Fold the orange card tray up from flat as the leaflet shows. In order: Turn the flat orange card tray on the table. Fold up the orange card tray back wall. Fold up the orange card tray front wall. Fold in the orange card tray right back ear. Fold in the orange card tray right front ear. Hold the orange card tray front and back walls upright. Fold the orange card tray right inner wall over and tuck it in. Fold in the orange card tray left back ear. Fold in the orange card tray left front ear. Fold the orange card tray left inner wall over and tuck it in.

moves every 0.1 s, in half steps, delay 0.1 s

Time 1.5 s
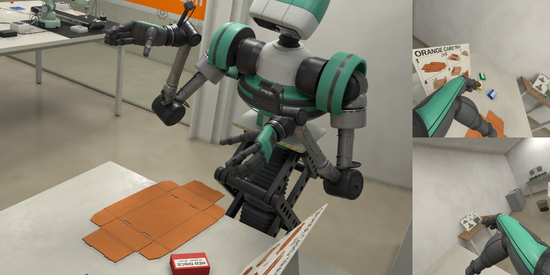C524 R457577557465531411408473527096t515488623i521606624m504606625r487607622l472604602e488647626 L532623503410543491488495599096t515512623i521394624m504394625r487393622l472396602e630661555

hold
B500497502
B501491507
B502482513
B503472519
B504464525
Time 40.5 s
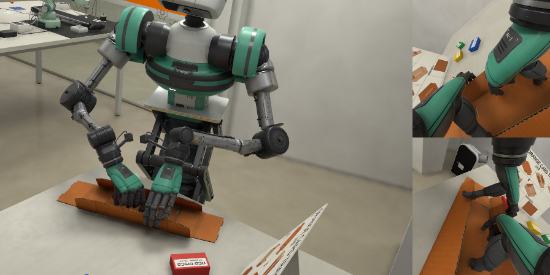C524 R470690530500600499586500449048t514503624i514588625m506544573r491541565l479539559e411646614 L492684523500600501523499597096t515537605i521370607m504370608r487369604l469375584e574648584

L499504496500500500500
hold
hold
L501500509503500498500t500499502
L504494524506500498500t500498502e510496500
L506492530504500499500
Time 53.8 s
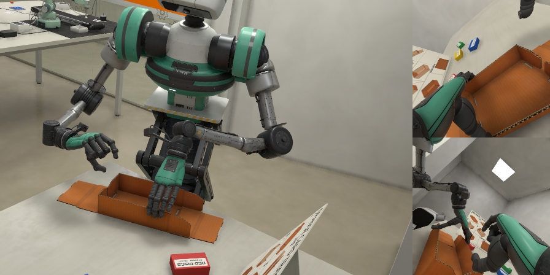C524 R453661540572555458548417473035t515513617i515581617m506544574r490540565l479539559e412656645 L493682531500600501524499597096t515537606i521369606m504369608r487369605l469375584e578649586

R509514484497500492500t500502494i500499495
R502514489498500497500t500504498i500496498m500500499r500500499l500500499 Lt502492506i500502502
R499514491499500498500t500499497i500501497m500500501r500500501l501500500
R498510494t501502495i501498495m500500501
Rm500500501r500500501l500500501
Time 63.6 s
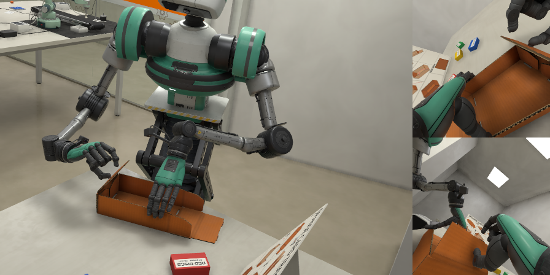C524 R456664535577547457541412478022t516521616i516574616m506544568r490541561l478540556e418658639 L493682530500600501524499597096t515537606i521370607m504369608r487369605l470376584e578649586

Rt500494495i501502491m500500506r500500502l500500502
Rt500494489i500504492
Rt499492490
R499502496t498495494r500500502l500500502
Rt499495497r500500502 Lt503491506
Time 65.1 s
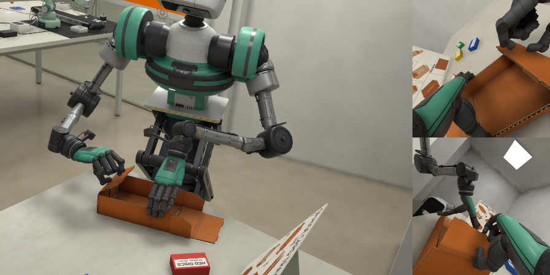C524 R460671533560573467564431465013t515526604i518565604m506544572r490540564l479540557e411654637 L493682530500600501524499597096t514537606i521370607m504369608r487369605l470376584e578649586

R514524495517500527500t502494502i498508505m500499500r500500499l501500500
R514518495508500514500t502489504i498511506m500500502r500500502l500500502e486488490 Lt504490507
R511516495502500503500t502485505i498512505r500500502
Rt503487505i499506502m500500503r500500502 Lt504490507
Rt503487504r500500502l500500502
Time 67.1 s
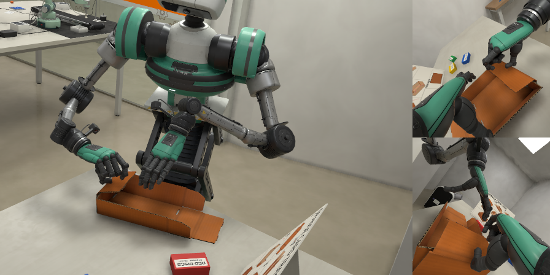C524 R460672532549583472572444460023t518520607i517573608m507543574r490540566l479540560e404650634 L488664542496600505546497589096t516534608i521370607m504369608r487369605l470376584e578646583

L454498552502536506500t499502499
L466522539501530504500
L484538519500522503500
Rt502492500 L498554504500516503500
L503566498500510500500e524502517
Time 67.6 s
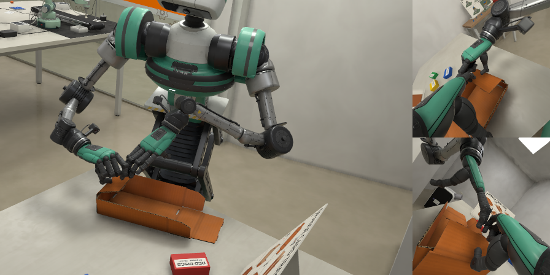C524 R460672532549583472572444461023t518520607i517572608m507543574r490540566l479540560e405650634 L479668552495600507569498572096t515536607i521370607m504370608r487369605l470376584e577647583

L505568497500506500500
L505564497
R497514507495500486500 L500558500
R494510512488500472500 L494558502503500498500
R492508513483500465500 L492566503m499502504
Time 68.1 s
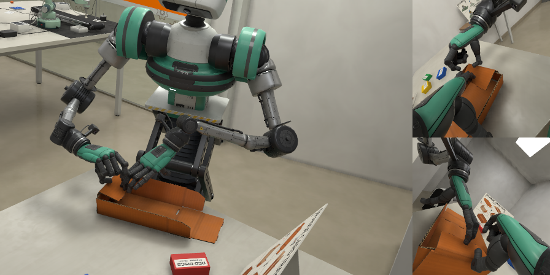C524 R460671533553579470569439462025t517518607i517573608m507543574r490540566l479540560e405651635 L479680551491600503572504569096t515536607i520368605m505368605r487369605l470376584e582648588

R491510509484500463500 L490572502i502503503m500503505
R489514505484500463500 L484568499i503505505m501504507
R491522504484500463500 L479556495519502479500i504508507m501507510
R498526501487500470500 L478546493i505510508m502509510
R508528497495500482500 L477538492i505511509m504512511
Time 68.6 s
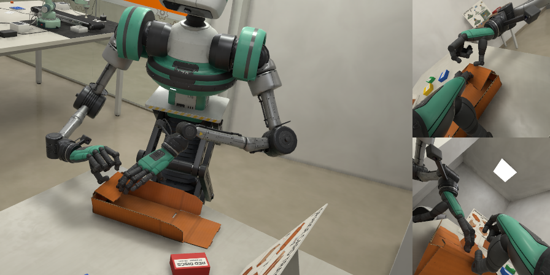C524 R457669536573554458548416475025t515518607i517573608m507543574r490540566l479540560e414657640 L476683551484599497570513570096t515536607i517365602m501363602r487369605l470376584e582651592

R513526494499498488500 L472536495i506511509m505512511
L471538501m505512511
R514526492 L470544506i508510508
L470552509i511508507m508508509
L474554511i512507506m510507508
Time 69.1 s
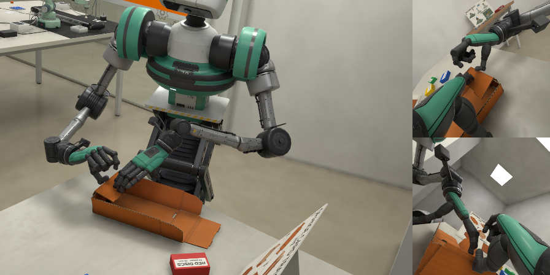C524 R457669536575551458546414477024t515519606i517573608m507543574r490540566l479540560e416658640 L473681550485599496568513572096t515536607i515371607m497371608r485370605l470376584e577652591

R494506492502500499500 L499506491502500499500i513508506m512506508
Li514508506m513506508
R500504493 Li507505503m510506504
R504504499 Li504501501m507502501
Li504499499m506500499
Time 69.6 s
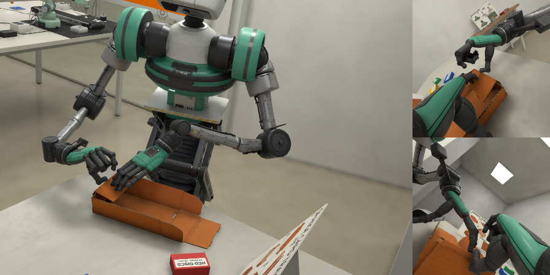C524 R455669535574553458547415476028t520515607i517573608m507543574r490540566l479540560e415658640 L472680548482598492565518574096t515536607i527376611m506374614r487370605l470376584e578653592

R505510497503504500500t497501500i500499499 Li500499499m505500499
R507516495507512507500t497506499i500496498m500500498r500501498l500500498 Li499498499m504500499
R511522495512514514500t497510498i501492497m500500497r500500497 Li498498499m503500499
R511522492514508517500t499513497i502490496m500500497l501500497 Li500498499m502500499
R512520489514504520500t499501501i499504502m500500502r500500502l500500501 Li499499499m502501499
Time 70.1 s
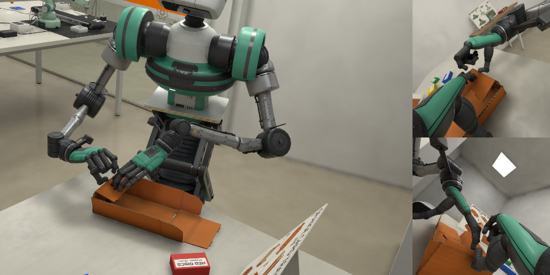C524 R456671535566561457551421467018t517522605i518567605m507543572r490540564l479540558e414657643 L472681549483598494566516573096t515536607i524372609m508371610r487370605l470376584e578652592

R512518489514502520500t501497502r500500502 Li499499499m501501500
R509514491511500516500t500493503 L502500499510506490500m500501500
Rt499493503i499506502r500500501 L511484495517512483500i499500500m500501501
Rt498492503i499505502 L518472490521516478500m499502500
Rt498492503i499504502 L520470491521516478500m499502500
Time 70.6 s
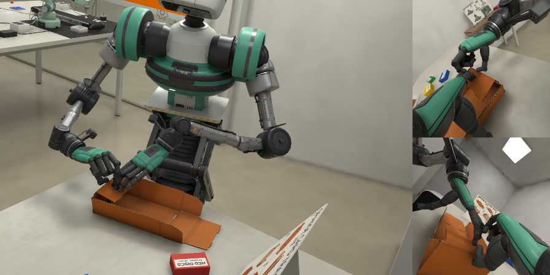C524 R456673534557573462561432459017t518525605i517572607m507543574r490540566l478540559e408654642 L474679548490599502570506571096t515536607i523370607m506370609r487370605l470376584e577651589

Rt498491503 L521474488517508483500i499500500
Rt499491503 L524480478508492490500m499500500
R504512499t499490503 L527486472498478494500m499499500
Rt499489503i500498499 L526492467493468497500m499499500
Rt499489503 L519500465490464497500m499499500
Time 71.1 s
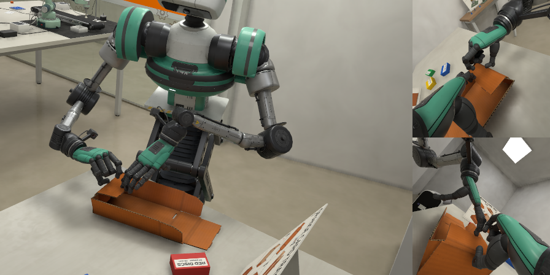C524 R457673534557573462561432460020t516524606i516575609m507543574r490540566l478540559e409654642 L481673544499600509565494575096t515536607i521370607m505371608r487370605l470376584e576647582

Rt499488502 L511512460486466498500m499499500
L505524458483466497500
Rt500487502 L501530456485466496500
Rt500492501 L498524465488474496500
Rt501504499 L499512484492488499500
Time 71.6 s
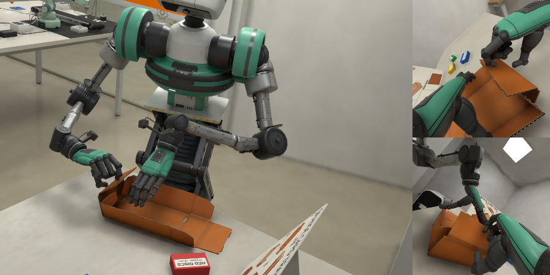C524 R457675534557573463561432459031t516513608i516573608m507543574r490540566l478540559e409654642 L483678532500600497538503593096t515536607i521370607m504370608r487370605l470376584e573649584

Rt501508498
Rt501508498 L501500502500500500500
hold
hold
hold
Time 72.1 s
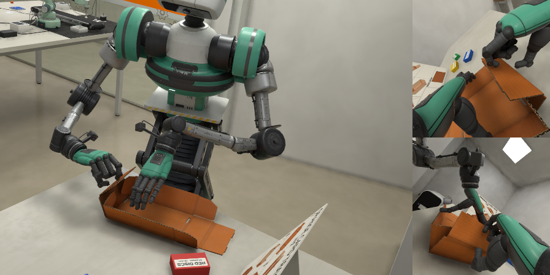C524 R457675534557573462561432460023t517520606i516573608m507543574r490540566l478540559e409654642 L483679531501600495535505594096t515537606i521370607m504370608r487370605l470376584e571650584

hold
R502500503
hold
R501500502
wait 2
R467470506500502500500 L513498498498498501500
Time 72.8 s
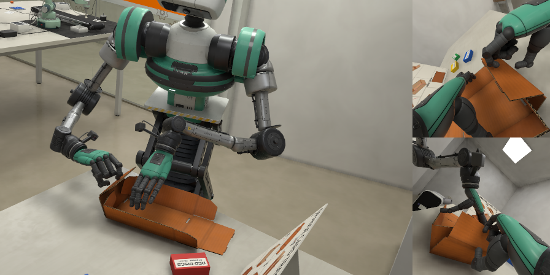C524 R457675534557573462561432460022t517521606i516573608m507543574r490540566l478540559e409654642 L483679531501600495535505594096t515537606i521370607m504370608r487370605l470376584e571650584

R438446502501502502500 L527494496497498502500
R445456463503498505500e469472456 L531492495497500502500e535490505
R469480417506494508500e489474405 L531494495498498504500e535490505
R492494398508492511500e507472385 L531496493498498504500
R511502404509492516500 L531498493497498502500
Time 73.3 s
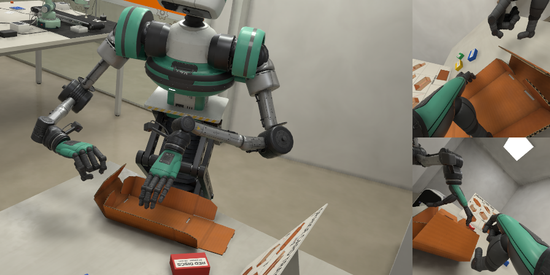C524 R447666523555576466564436459022t517521606i516573608m507543574r490540566l478540559e404649633 L490677530498600492533508594096t515537606i521370607m504370608r487370605l470376584e578648586

R537512428512492524500 L529496497497500502500
R560524450516492530500 L529500499
R573532461517492535500 L529504497
R577540460517492535500 L528508495
R577556468516492533500 L528512495
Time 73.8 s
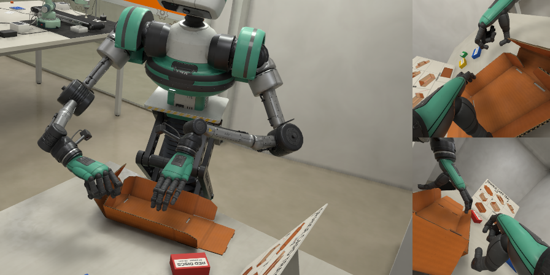C524 R460673507536591482581459458022t517521606i516573608m507543574r490540566l478540559e411641607 L498678529497599490533510594096t515537606i521370607m504370608r487370605l470376584e586646588

R572564477513494530500 L527512496
R544542489507498520500 L516508499
R515512497
hold
hold
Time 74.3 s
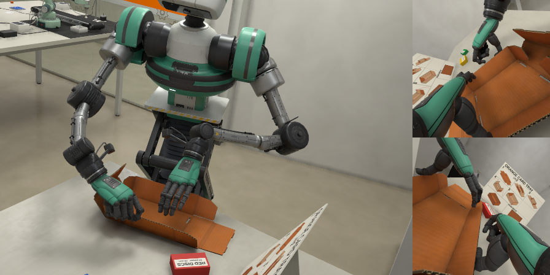C524 R471683503520598491588478458022t517521606i516573608m507543574r490540566l478540559e422636596 L503680528497599490533510594096t515537606i521370607m504370608r487370605l470376584e590645590

R506502501501490504500 L503500498498494501500
R513500498503480508500 L507500495498490501500
R515498497504478509500 L507500495500490500500
R513498501502478510500 L505502494500492500500
R512498506502484506500 L502498489
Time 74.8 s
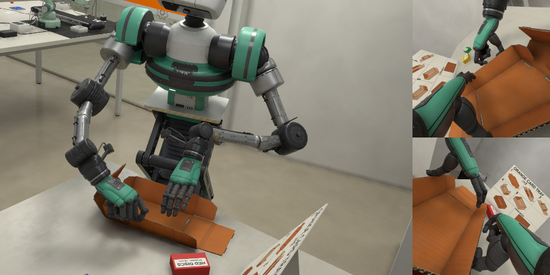C524 R473683503516599495594484470022t517521606i516573608m507543574r490540566l478540559e426632591 L504680527497599490527510596096t515537606i521370607m504370608r487370605l470376584e590645591

R510498515502490503500 L496494483500498500500t500499499
R508500519 L492492479
R508502519500496500500 L491494477
R508502519 L491498477502500499500
R508502519 L494502477504500499500t501499501
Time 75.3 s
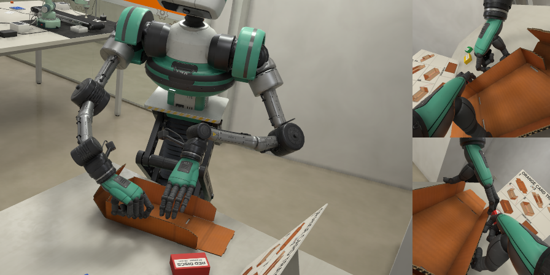C524 R476683507514599497596486478022t517521606i517573607m507543574r490540566l478540559e427632591 L502678522498600491526510596096t514537605i521370607m504370608r487370605l470376584e587646589

R504504512 L497514485517500496500
R502504506 L498522494526500492500t501498502
L500520500518500495500
Ri500499500 L502516503
L500518507492504503500
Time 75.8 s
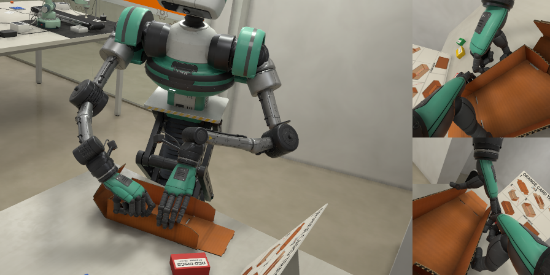C524 R476683509514599497596485477023t517521606i516573608m507543574r490540566l478540559e425634593 L502681521502600506526494596096t515537605i521370607m504370608r487370605l470376584e581645584

L499524508486508505500t501497503
L500524507e520502515
L502526503491500501500
Lt501496504
hold
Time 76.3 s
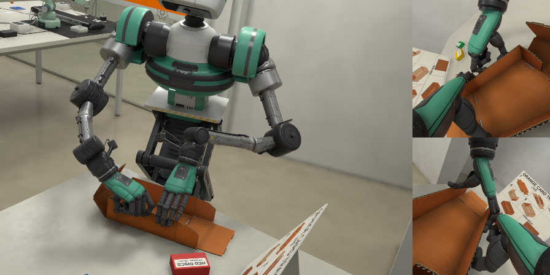C524 R476683509514599497596485477022t517521606i516573608m507543574r490540566l478540559e425634593 L501681522500600503530497595096t515538604i521370607m504370608r487370605l470376584e583645584

R496502498500502500500 Lt501497504r500501501l500501501
R468498493498512497500 L500526497491500501500t501495505i500502502m500502501
R438494488496522491500i500498500 L500526493t501491507i499505503m500503501r500503503l501501502
R422490489493522480500i500499500e449514538 L499526491493500500500t500489509i499506504m500504502r500505504l501502502
R421490499490520472500i500501500e450520547 L498526494t500493506i500503502m500501501
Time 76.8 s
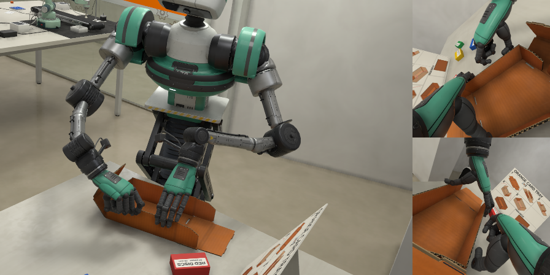C524 R468682508519598493592480467022t517521606i517572608m507543574r490540566l478540559e421636596 L501681521501600504530496595096t515537605i521372608m504372609r488371607l470378587e582645584

R425492511487518470500i500501500 L500526497492500503500t501494505i500501500r500503503
R430494522487516470500 L503526498t501494505i501500500r500502502l500501501
R435498533487514470500 L504524499491500501500r500501500
R439502538485512469500 Lr500502501
R447504542483512468500 Li500501501
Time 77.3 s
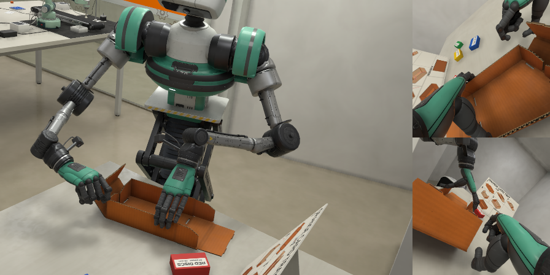C524 R449679513542588476577452458022t517521606i517573608m507543574r490540566l478540559e409643612 L501682521501600504531496595096t515537606i521373609m504372610r488375609l471380589e582645583

R458504549483512468500 Lr500501500
R484506568484512470500 L503524498r500501500
R511506582482510471500
R541506572481506469500 Lr500499500
R561506548481502469500e551534555
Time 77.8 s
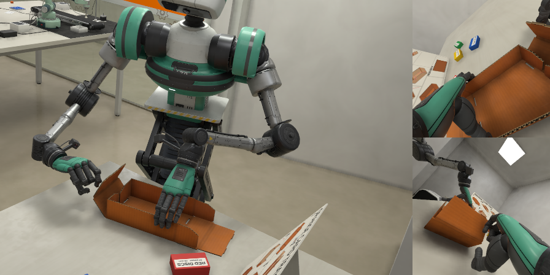C524 R445679531560568458556426462022t517521606i517573608m507543574r490540566l478540559e409653636 L500682521501600504531496595096t514537606i521373609m504372610r488375609l471380589e582645583

R559500517483500475500e545524522
R547492494489500484500 Lr500501500
R538486485494500487500 Lr500501501
R535486483496500491500
R531490485
